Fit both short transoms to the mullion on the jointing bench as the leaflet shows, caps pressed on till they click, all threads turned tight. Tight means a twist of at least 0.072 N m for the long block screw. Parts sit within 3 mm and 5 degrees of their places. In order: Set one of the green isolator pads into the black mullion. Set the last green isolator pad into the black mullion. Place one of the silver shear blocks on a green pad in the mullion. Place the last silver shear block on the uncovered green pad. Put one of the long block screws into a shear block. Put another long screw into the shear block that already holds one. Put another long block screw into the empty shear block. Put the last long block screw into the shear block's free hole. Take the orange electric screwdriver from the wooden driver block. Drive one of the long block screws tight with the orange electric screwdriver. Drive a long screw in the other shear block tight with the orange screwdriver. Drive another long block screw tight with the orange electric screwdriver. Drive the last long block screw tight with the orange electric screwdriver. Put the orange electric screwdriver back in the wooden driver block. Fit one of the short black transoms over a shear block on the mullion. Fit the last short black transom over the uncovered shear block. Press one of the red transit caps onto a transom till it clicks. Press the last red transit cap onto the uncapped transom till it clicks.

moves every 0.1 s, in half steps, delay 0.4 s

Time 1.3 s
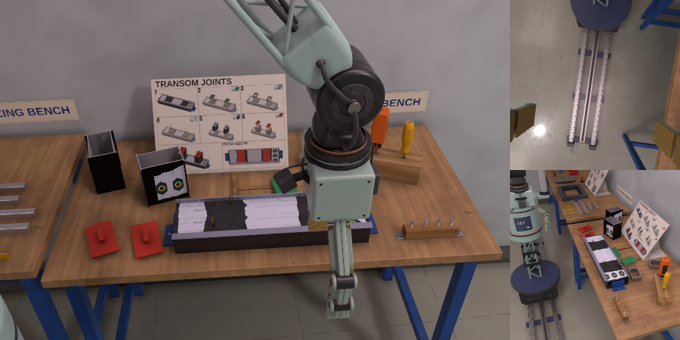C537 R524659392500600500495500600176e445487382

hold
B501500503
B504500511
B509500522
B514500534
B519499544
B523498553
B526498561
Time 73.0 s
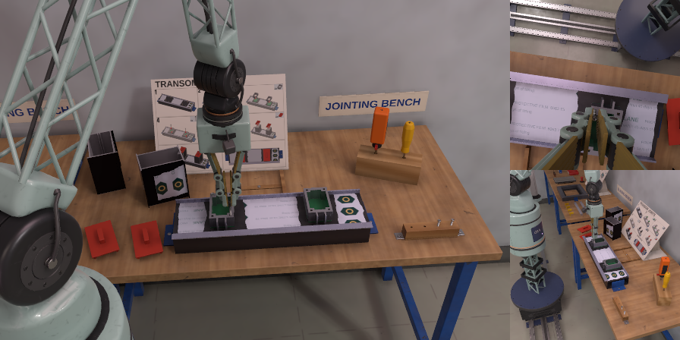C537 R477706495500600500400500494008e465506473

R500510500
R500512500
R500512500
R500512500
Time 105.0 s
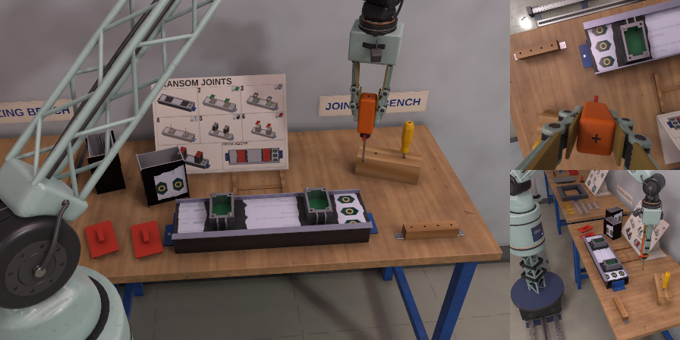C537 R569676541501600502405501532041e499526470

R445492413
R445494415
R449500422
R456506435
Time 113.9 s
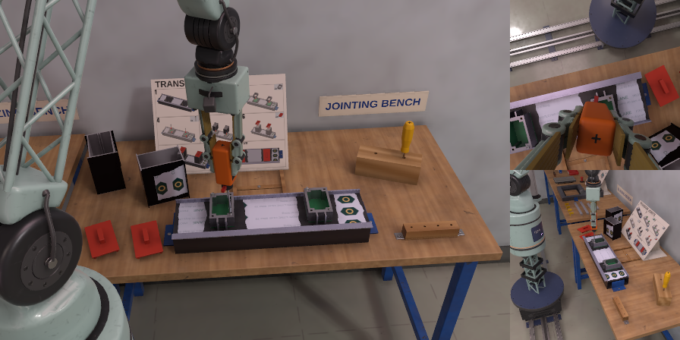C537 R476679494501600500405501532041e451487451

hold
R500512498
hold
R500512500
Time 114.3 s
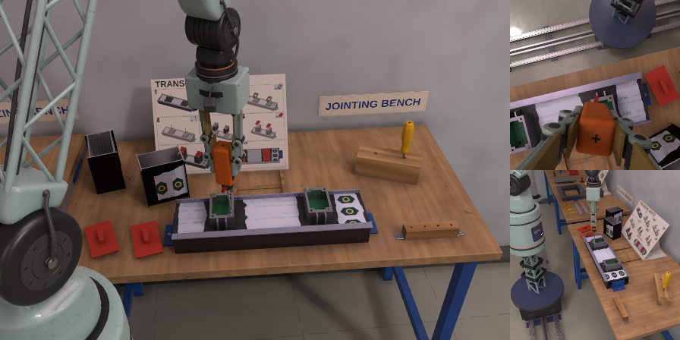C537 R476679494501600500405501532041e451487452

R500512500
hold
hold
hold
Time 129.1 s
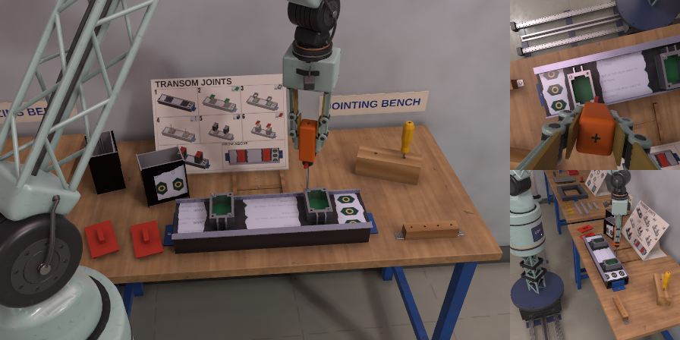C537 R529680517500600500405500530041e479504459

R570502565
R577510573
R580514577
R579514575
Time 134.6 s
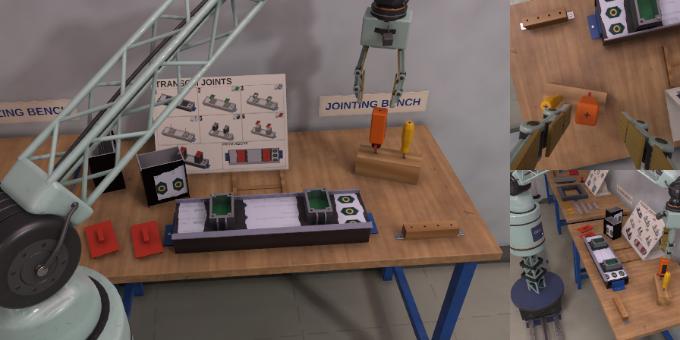C537 R577678567500600500404500529094e503546485

R390506499499490502500
R390510499497492503500
R390510499497492505500
R390508499499490504500
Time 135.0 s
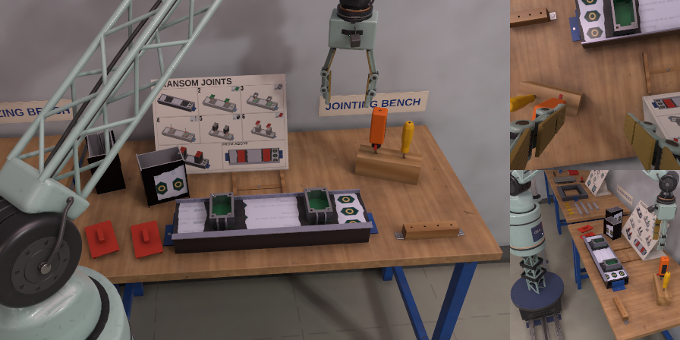C537 R555678567501600501402501521097e489533485

R390508499499490502500
R390508499499490502500
R390508499499490504500
R392508499499490504500
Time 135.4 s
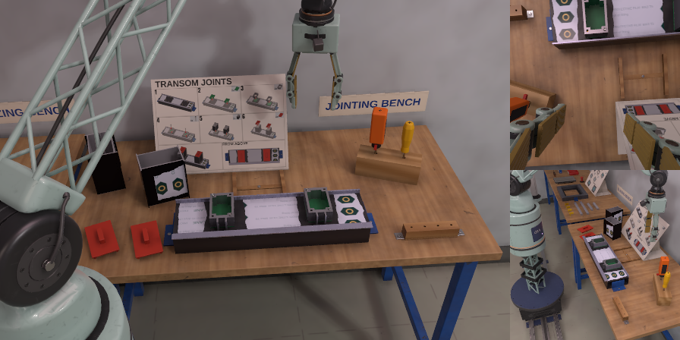C537 R534680566501600500401501516097e480527486

R390508499499490504500
R388510500499490502500
R390510499499490502500
R390508499499490502500
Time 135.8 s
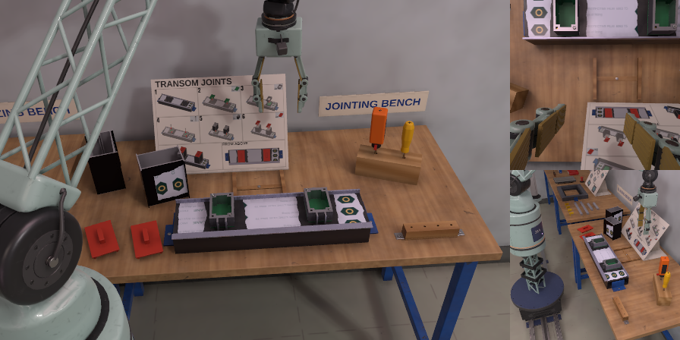C537 R507682566501600501400501507097e464518487

R392508499499492504500
R390510499499492504500
R391510501499490504500
R390508499499490502500
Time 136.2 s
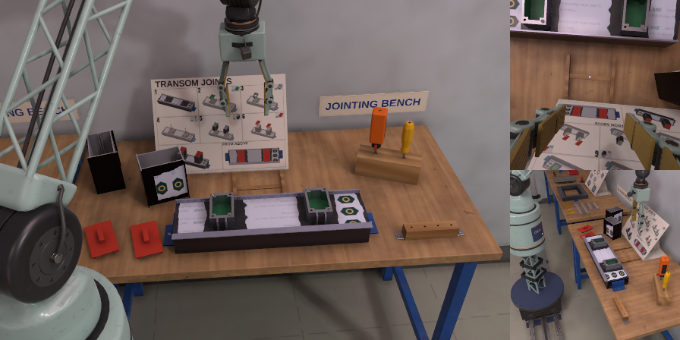C537 R486684566502600501400502500097e453515489

R390508499499490502500
R390508499499490504500
R390510499499490504500
R390510499499490504500
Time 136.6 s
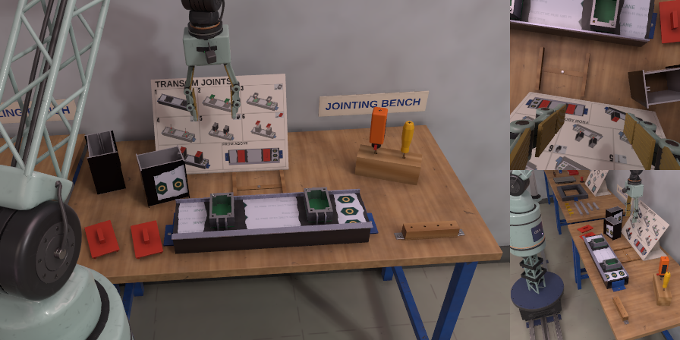C537 R462686565501600501400501494097e440512490

R388510500499490504500
R390510499500492502500
R390508499500492502500
R390508499499490504500
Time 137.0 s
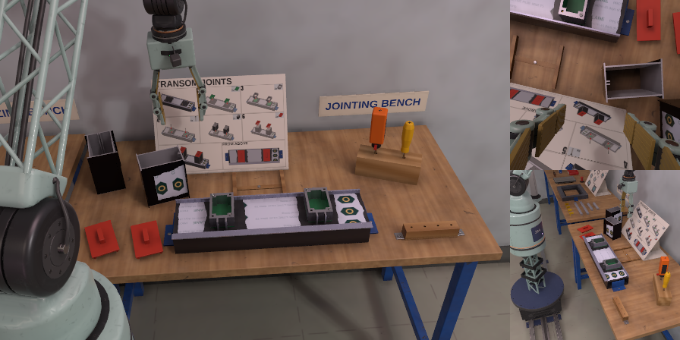C537 R439688565501600500401501486097e426511492

R392512499499490504500
R390512499501490504500
R392514499501490504500
R403516500499492504500
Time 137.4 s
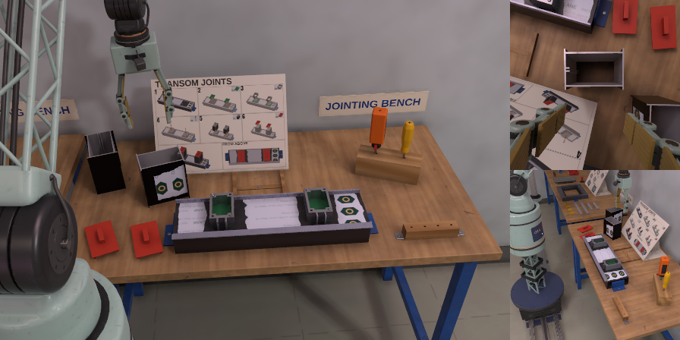C537 R414690565502600500402502479097e411511493

R419518500499494504500
R445518502501494504500
R469516502
R490512501
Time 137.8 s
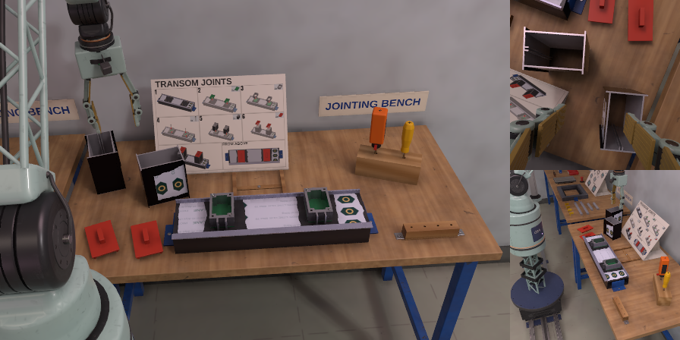C537 R391692564501600500404501472097e397513494

hold
hold
hold
R499512502500500500492
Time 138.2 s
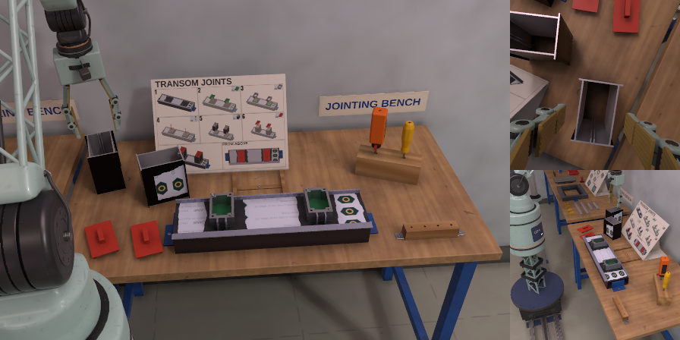C537 R378696564501600500405501468097e389516496

R497528503
R497548503
R496558501
R498560500
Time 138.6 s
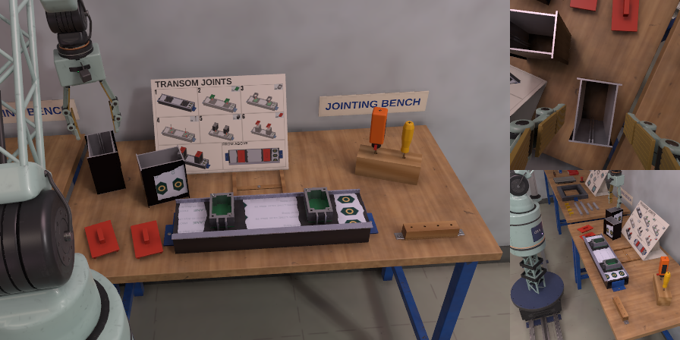C537 R378697564500600500405500468097e389516496

R498552500
R500536498
R500524498
hold
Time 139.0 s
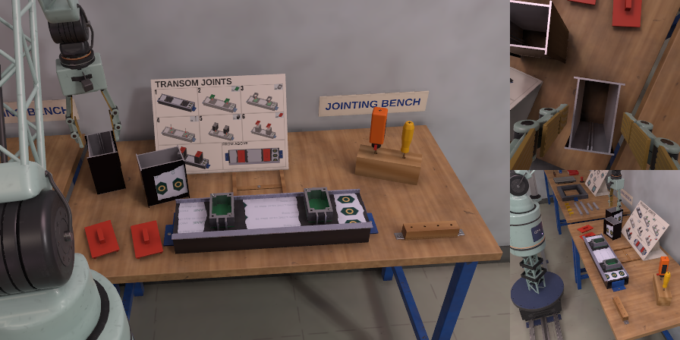C537 R377706565500600500405500468089e388522502

hold
hold
R500500502500500500473
hold
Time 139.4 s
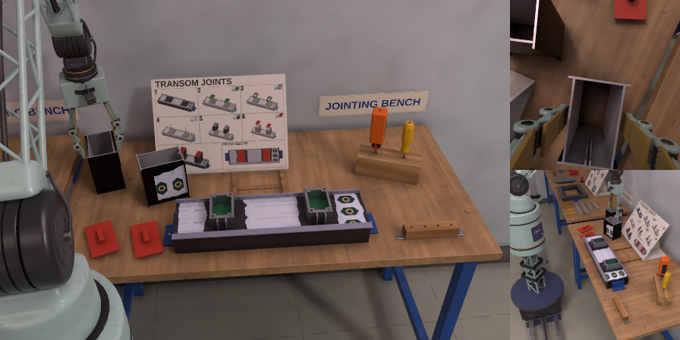C537 R377715564500600500405500468089e387528507

hold
hold
hold
hold
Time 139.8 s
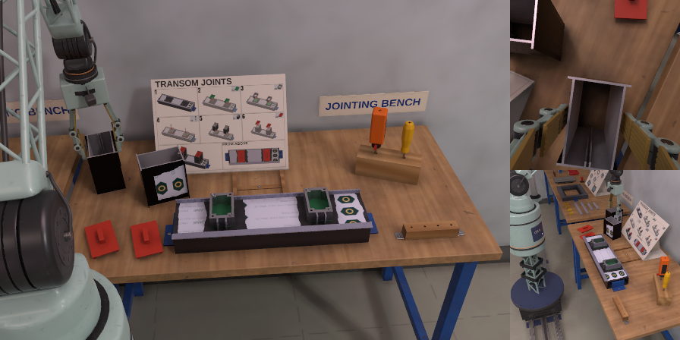C537 R377715565500600500405500468089e387528506

hold
hold
R500482500
R500458500500504500500
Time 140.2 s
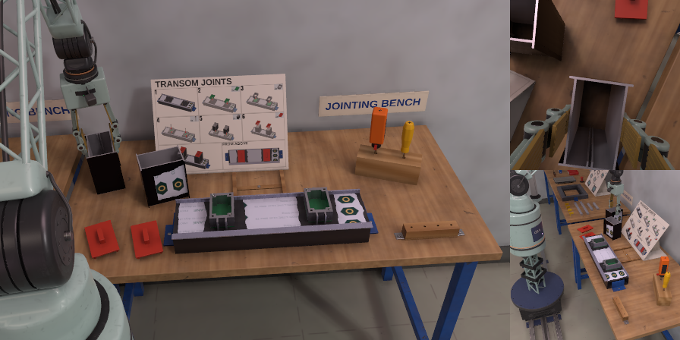C537 R377715565500600500405500468072e387528507

R503424497500526500500
R507400496500548500500
R515388494500556500500
R523388494500554500500
R536396489498554500500
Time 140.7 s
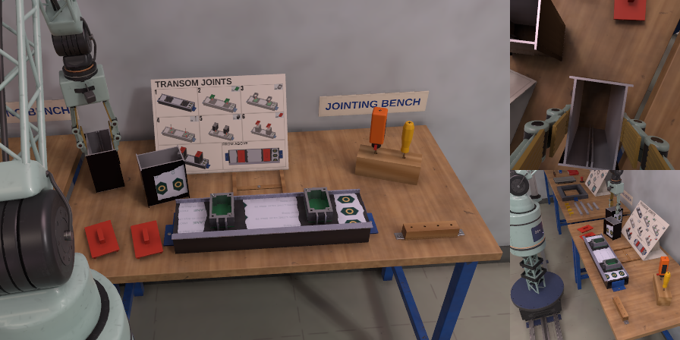C537 R377709564500600500404500472072e388522502

R549402483498552500500
R566420477500552500500
R581438471500552500500
R592462466498552500500
